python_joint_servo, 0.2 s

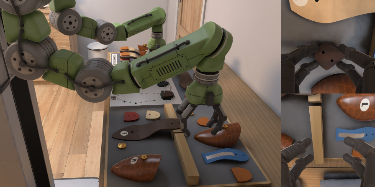R joints 8 -4 61 61 105 165 95, 513 -258 127, 0 0 -100, 100 3 0, 59, tips 19 -38 147, 18 37 147, -18 37 146, -18 -37 147. L joints 31 0 54 47 45 -127 9, 481 440 36, 0 0 -100, -100 8 0, 35, tips 18 25 147, 18 -26 146, -18 -26 146, -18 25 146. Torso joints 711. Base. Camera 300 -845 565, 7 87 -48, 100 -7 1
right.servo_j([0.143, -0.066, 1.057, 1.071, 1.837, 2.872, 1.665])
right.gripper.move(0.059)
right.move_thumb(0.019, -0.038, 0.147)
right.move_index(0.018, 0.037, 0.147)
right.move_middle(-0.018, 0.037, 0.146)
right.move_ring(-0.018, -0.037, 0.147)
left.servo_j([0.544, 0.005, 0.949, 0.824, 0.783, -2.214, 0.157])
left.gripper.move(0.035)
left.move_thumb(0.018, 0.025, 0.147)
left.move_index(0.018, -0.026, 0.146)
left.move_middle(-0.018, -0.026, 0.146)
left.move_ring(-0.018, 0.025, 0.146)
torso.move(0.711)
base.move(0.000, 0.000, 0.000)

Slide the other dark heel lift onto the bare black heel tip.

right.servo_j([0.144, -0.067, 1.057, 1.073, 1.838, 2.872, 1.664])
right.move_ring(-0.018, -0.038, 0.147)
left.servo_j([0.449, -0.135, 1.157, 0.817, 0.852, -2.322, 0.526])
left.gripper.move(0.020)
left.move_thumb(0.018, 0.020, 0.145)
left.move_index(0.018, -0.021, 0.145)
left.move_middle(-0.018, -0.019, 0.145)
left.move_ring(-0.018, 0.020, 0.145)
